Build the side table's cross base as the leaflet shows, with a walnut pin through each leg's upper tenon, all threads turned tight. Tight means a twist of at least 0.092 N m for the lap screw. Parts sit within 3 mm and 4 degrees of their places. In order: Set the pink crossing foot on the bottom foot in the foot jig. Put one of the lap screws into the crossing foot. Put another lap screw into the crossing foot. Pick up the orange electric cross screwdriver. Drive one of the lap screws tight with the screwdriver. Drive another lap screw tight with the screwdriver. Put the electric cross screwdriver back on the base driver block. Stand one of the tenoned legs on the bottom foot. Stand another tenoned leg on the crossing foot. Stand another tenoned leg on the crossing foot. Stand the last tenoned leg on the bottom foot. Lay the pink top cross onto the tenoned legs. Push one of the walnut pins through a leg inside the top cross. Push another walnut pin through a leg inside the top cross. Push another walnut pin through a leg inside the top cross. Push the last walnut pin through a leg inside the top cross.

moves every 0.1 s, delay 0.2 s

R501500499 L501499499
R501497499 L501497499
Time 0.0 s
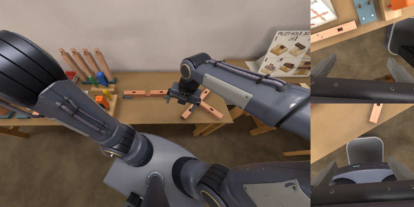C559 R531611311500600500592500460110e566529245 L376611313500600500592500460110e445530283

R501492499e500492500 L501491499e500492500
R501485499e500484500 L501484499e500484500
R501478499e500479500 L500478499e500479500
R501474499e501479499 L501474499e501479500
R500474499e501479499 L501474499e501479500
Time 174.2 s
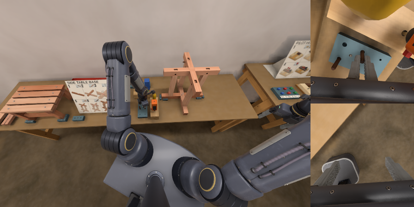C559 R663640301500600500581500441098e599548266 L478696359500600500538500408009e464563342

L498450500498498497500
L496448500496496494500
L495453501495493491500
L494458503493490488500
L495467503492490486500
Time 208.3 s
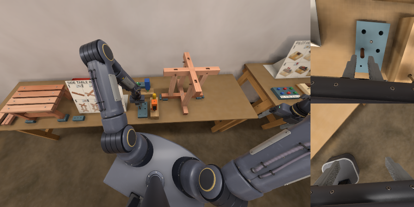C559 R663640301500600500581500441098e600549267 L467694358500600500600500504024e446562339

hold
hold
L499499500500500500476
hold
hold
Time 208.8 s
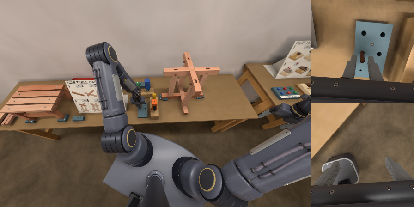C559 R663639301500600500581500441098e600548267 L467698358500600500600500504024e448565342

hold
hold
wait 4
L500500499
L501500499
hold
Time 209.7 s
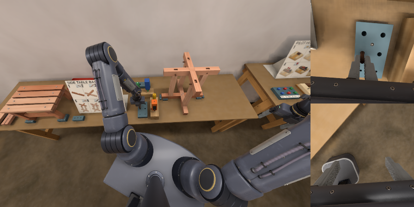C559 R663639301500600500581500441098e600548267 L467698358500600500600500504009e448565342

hold
hold
L500490499
L500478499
L502464499501500501500
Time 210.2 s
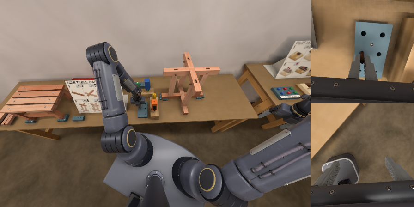C559 R663639301500600500581500441098e600548266 L467698358500600500600500504009e448565342

L505454499503501502500
L512450500506502504500e508463467
L519449500508502506500e518464466
L525450501511502508500
L529454502513503509500
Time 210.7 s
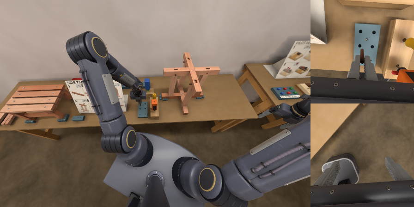C559 R663639301500600500581500441098e600548267 L472673359495599509600505502009e449547325

L533456502515503509500
L535459502516503508500
L538460503517503507500
L540462503517503507500
L543463503518503506500
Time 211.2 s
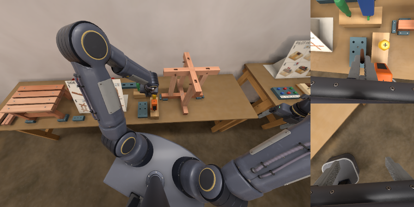C559 R663639301500600500581500441098e599548267 L488652360482592534598519500009e457537313

L545465502519504505500
L546467502519503504500
L547470502519503502500
L549472501519503501500
L549474501519503500500
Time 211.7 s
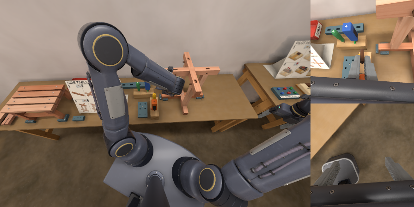C559 R663639301500600500581500441098e599548267 L513633361477574564596528503009e470535308

L552476501519503499500
L553478500520503498500
L553481500519504497500
L553484499519504497500
L554488499519504496500
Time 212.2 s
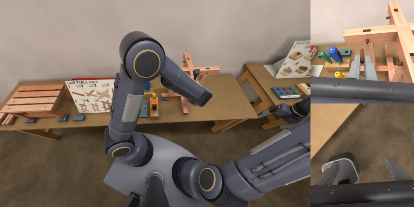C559 R662640301500600500581500441098e599548267 L541620362482547587597525507009e492539304

L554493498518504495500
L555500497517504494500
L554508496516504494500
L551517497514504494500
L545524499511503494500
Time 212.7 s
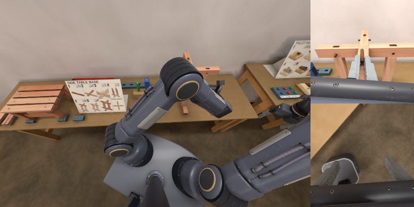C559 R662640301500600500581500441098e599548267 L572616361490517598599513508009e517552298

L539530505508503494500
L532532513506503495500
L520526526504502496500
L509516533
L501508529
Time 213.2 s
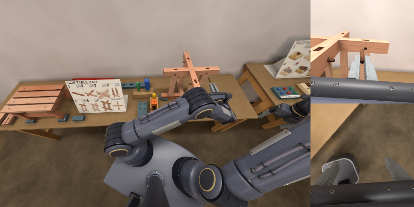C559 R662640301500600500581500441098e599548267 L594631364495500600600502505009e536578295

L498503521
L498499510
hold
hold
hold
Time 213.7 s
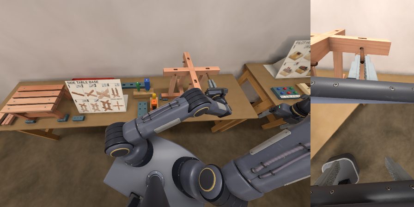C559 R662640301500600500581500441098e599548267 L596634375496500600600500504009e538586301

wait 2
L497499499
hold
L497499500
L498499500e501501498
Le501501497
hold
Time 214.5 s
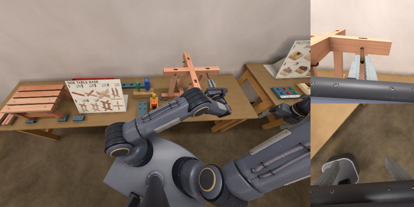C559 R662640301500600500581500441098e599548267 L595634375496500600600501504009e538585301

L499499501
L499498503
L499498505
L498499505
L498499505500501499500
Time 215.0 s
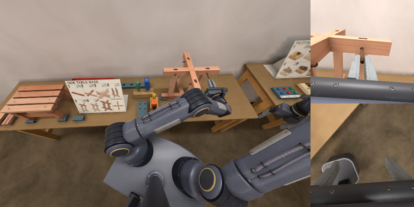C559 R662639301500600500581500441098e599548267 L595634376496500600600501504009e538586300

L499499505
L499499505500500500500
L498499505
L498499505
L498499506
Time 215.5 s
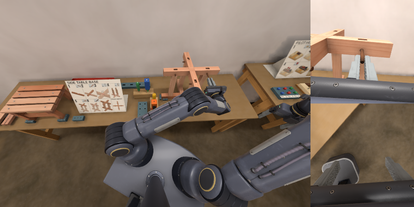C559 R662639301500600500581500441098e599548267 L595634379496500600600500504009e537586302

L498499505
L498499505
L499499505
L499499505
L498499505
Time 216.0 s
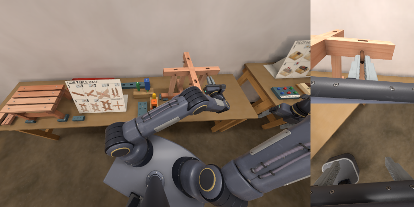C559 R662639301500600500581500441098e599548267 L595634382496500600600500504009e537587303

L498499505
L498499505
L498499505
L498499505
L499499505
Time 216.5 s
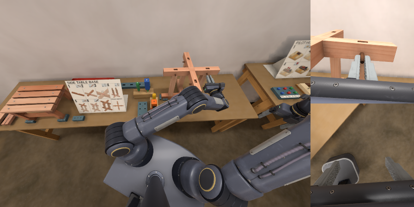C559 R662639301500600500581500441098e599548267 L595634385496500600600500504009e537588305

L499499505
L498499505
L498499505
L498498505
L498499505
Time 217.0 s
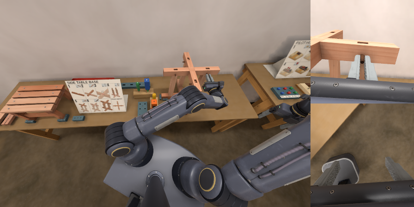C559 R662639301500600500581500441098e599548267 L595634388496500600600500504009e537589306

L498499505
L498499504
L499499502
hold
hold
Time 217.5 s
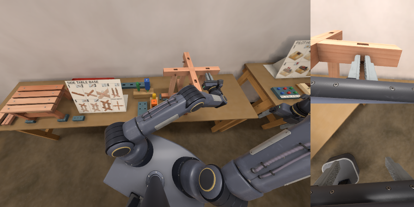C559 R662639301500600500581500441098e599548267 L595634391496500600600500504009e536590308

hold
hold
hold
L499498499
hold
hold
L499498499500500500515
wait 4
L498500500
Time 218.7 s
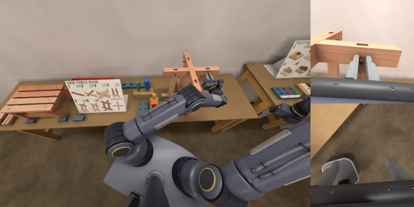C559 R662639301500600500581500441098e599548267 L595633391496500600600500504024e536590308

hold
hold
hold
L499499489
L500498480
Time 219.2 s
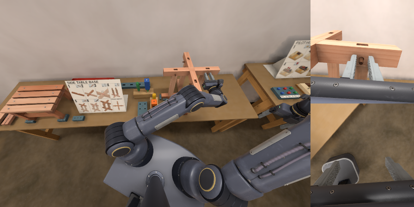C559 R662639301500600500581500441098e599548267 L595634391496500600600500504024e536590308

L503493479500502499500
L507487486499504498500
L515475499496509497500
L520464513494513497476
L520457524494516497500
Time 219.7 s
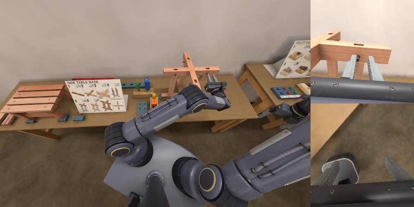C559 R662639301500600500581500441098e599548267 L598630384501502600600499499024e536585304

L517459529494517498500
L513460532494518498500
L508464533494519499500
L501466535494519500500
L494472533495518502500
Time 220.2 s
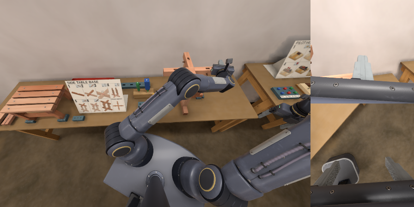C559 R662640301500600500581500441098e599548267 L608609398531512594595493470000e526571312

L486478532496518503500
L480484530496518503500
L474489529497517504500
L473494524498515504500e484493508
L476496518499511503500e501494495
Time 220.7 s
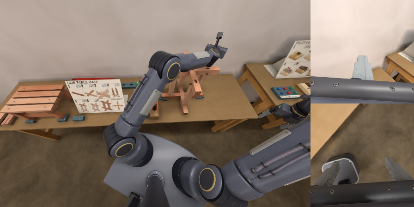C559 R662639301500600500581500441098e599548266 L603597415559522578581493441000e509563324

L480497512499509503500
L474499514500511503500
L463505518500514504500
L454509521500515504500
L452512518500516504500
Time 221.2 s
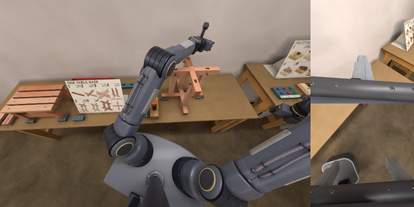C559 R662640301500600500581501441098e599548267 L590596426573528563566497425000e504560325

L453517514501517502500
L453521511502517500500e472521528
L456526506502517498500
L459531500502517495500
L464536494502516492500
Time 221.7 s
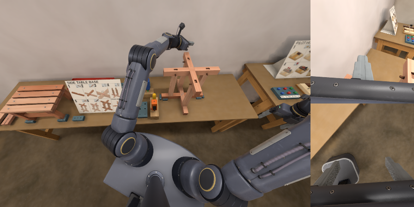C559 R662639301500600500581500441098e599548266 L566605434587530539541502409000e488566339

L471538488502516489500
L479538483502515487500
L485538480502513486500
L493533481501510488500
L500524484500508490500
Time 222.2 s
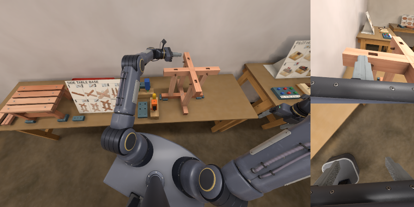C559 R662639301500600500581500441098e599548266 L550625429598512513513501401000e474583351

L508513490500505494500
L511504497
L509499498
hold
hold
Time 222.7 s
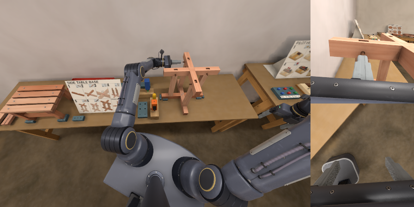C559 R662639301500600500581500441098e599548266 L553634424600500503503500400000e473598355

hold
L500498499
L503498498
L504499498
L504499499
L504499499
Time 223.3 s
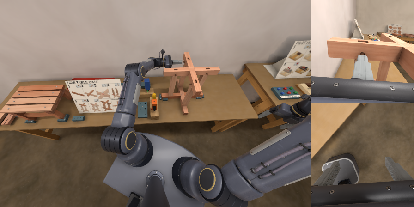C559 R662639301500600500581500441098e599548266 L554634424600500503503500400000e474598355

L504499499
L503499499
hold
hold
hold
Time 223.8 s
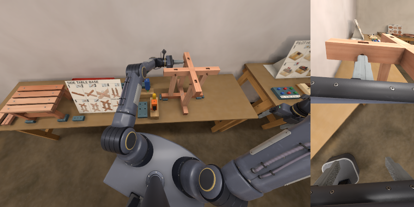C559 R662639301500600500581500441098e599548266 L556634424600500503503500400000e475599355

L491499498500500500540
L482498499500500500540e494496500
L473494502500500500540
L468490505500500500540
L463484504500500500540
L461478500500500500540
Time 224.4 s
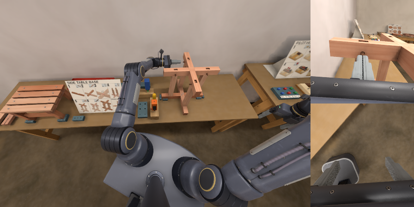C559 R662639301500600500581500441098e599548266 L550633424600500503503500400008e472596355

L461476495500500500540
L460476492500500500529
L461476491
L462476493e484483494
L468479494
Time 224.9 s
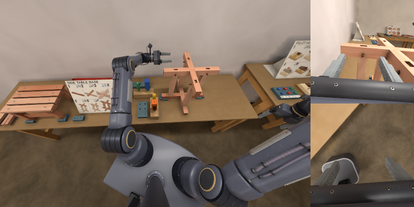C559 R662639301500600500581500441098e599548266 L529623424600500504504500400079e460586353

L478487495
L489493497
hold
hold
hold
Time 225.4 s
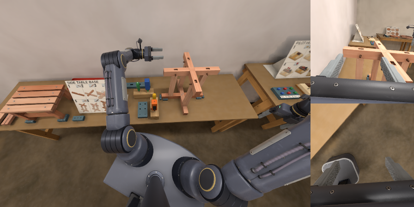C559 R663639301500600500581500441098e600548266 L515614422600501504504500400080e454578349

hold
hold
hold
hold
hold
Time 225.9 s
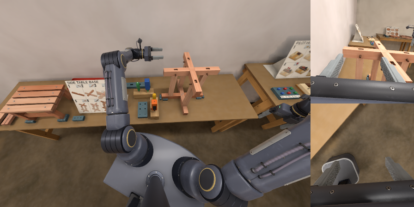C559 R663639301500600500581500441098e599548266 L515614422600501504504500400080e454578349

hold
hold
hold
hold
hold
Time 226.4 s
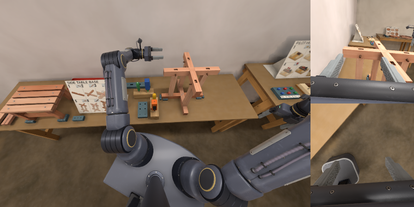C559 R663639301500600500581500441098e599548266 L515614422600501504504500400080e454578349

done
